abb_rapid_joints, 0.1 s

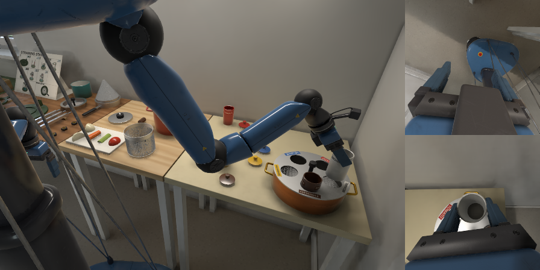R joints 69 21 99 -19 -84 -154, 223 -787 190, -10 -64 -77, -99 16 0, 57. L joints 12 -32 138 0 -106 -12, 231 247 63, 0 0 -100, 0 -100 0, 94. Torso joints 677. Base. Camera -376 -369 627, 85 4 -53, 5 -100 1
T_ROB_R: MoveAbsJ [68.9,21.1,98.7,-18.9,-84.0,-153.8], vmax, fine, tool0;
T_ROB_R: g_MoveTo 57.0;
T_ROB_L: MoveAbsJ [11.8,-32.0,138.1,-0.1,-106.2,-12.0], vmax, fine, tool0;
T_ROB_L: g_MoveTo 94.0;
Set_torso [676.8];
Set_base [0.0,0.0,0.0];

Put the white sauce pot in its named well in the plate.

T_ROB_R: MoveAbsJ [68.9,20.3,97.7,-19.3,-82.2,-153.0], vmax, fine, tool0;
T_ROB_R: g_MoveTo 47.2;
T_ROB_L: MoveAbsJ [11.8,-32.0,138.1,-0.2,-106.1,-12.0], vmax, fine, tool0;
Set_base [0.0,-0.1,0.0];
